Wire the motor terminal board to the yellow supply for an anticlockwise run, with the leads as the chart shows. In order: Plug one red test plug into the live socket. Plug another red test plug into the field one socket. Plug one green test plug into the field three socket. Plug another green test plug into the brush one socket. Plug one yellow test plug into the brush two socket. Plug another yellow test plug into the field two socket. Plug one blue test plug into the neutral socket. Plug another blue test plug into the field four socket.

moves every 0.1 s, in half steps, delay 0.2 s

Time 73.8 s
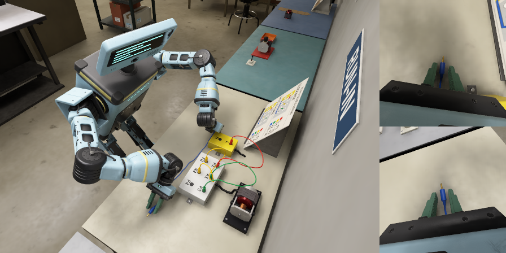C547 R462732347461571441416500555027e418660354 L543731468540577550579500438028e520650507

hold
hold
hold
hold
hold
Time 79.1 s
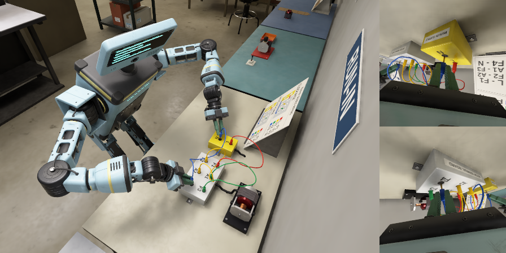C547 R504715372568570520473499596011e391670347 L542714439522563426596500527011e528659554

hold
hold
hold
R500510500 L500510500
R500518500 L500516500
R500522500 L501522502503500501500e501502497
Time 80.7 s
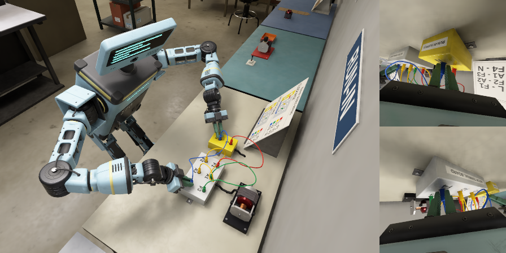C547 R504719372568570519473500596011e391671347 L542718439522563426596499527011e528661553

R500498500 L500496500500500500500
hold
hold
hold
R500500500500500500519 L500498500498500501518
R497498499 L499496504
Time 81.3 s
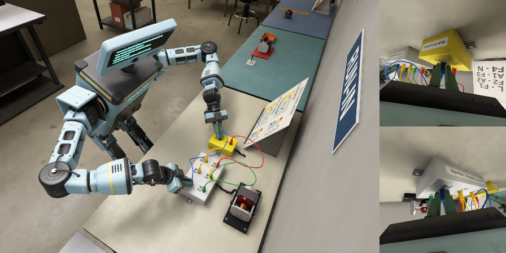C547 R504719372568570520473500596011e391671347 L542718439522563426596499528011e528661553

R482482495 L495484523500500500500
R461464489 L488468542
R443444486e439480500 L483450560e480466563
R432432484500500500506 L479440574500500500507
R429428480 L478436576
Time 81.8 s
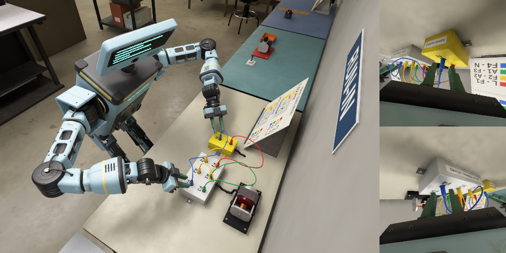C547 R494709369569570520473500596036e383668347 L539709449522563425596499528036e525657562

R428428479500498500514 L476438579500500500513
R428426479 L476436579
R429430482501500502506 L478436576503502501507
R443442486 L482448562
R461458489 L487464544
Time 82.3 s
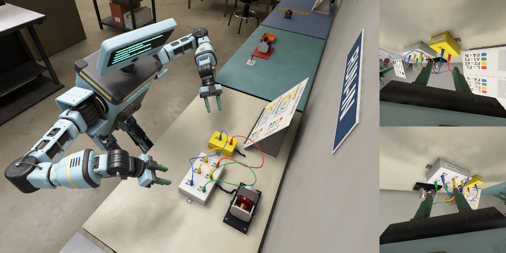C547 R475690364569570519473500596056e363667349 L533691470522563425596499528056e514653586

R481480493 L494484521500500500500
hold
L502500499
hold
hold
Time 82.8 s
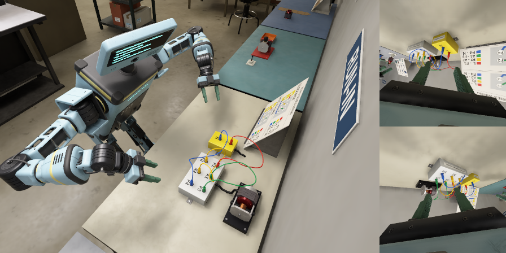C547 R471686363568570520473500596056e359667351 L532688474522563425596499528056e510654591

hold
hold
hold
hold
hold
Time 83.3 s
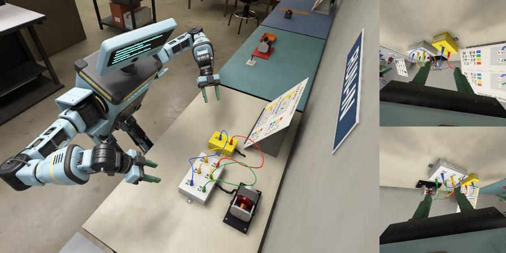C547 R471686363568570520473500596056e359667351 L532688474522563425596499528056e510654591

hold
hold
hold
hold
hold
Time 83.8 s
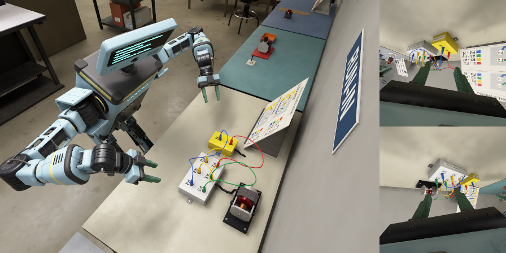C547 R471686363568570520473500596056e359667351 L532688474522563425596499528056e510654591

done
